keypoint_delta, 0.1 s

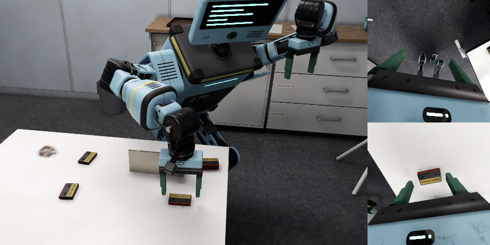R 3 613 765, 0 100 0, -100 0 8, 82. L 414 409 1173, 0 100 0, -84 0 -54, 110. Camera 652, 1 46 89, 100 -2 0

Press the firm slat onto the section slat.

R500501500 L500500500
